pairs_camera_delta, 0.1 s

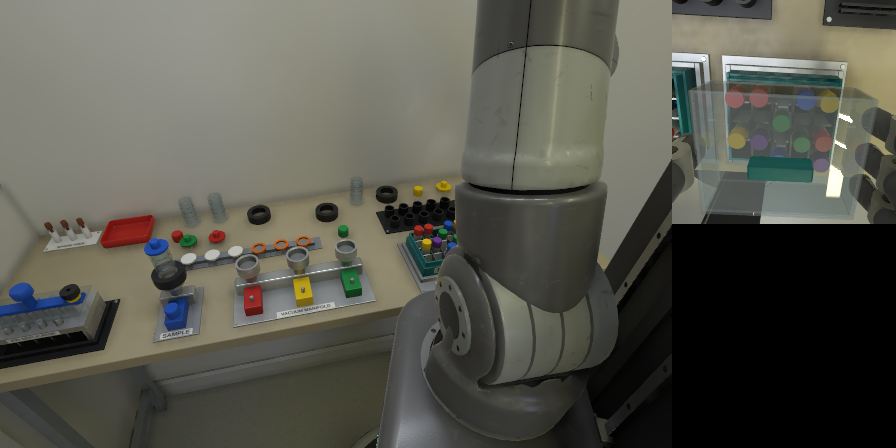R 383 -39 738, 3 78 63, 98 -15 14, 118, tips 0 -74 176, 30 68 178, 0 68 178, -30 68 178. Base. Camera 554, -4 -78 -62

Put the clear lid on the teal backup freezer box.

position x=+0 y=+2 z=+2 grip=-15 thumb thumb_x=+0 thumb_y=+14 thumb_z=+1 index index_x=+0 index_y=-8 index_z=+1 middle middle_x=+0 middle_y=-7 middle_z=+1 ring ring_x=+0 ring_y=-9 ring_z=+1 | base forward=+0 left=+0 turn_left=+0.0
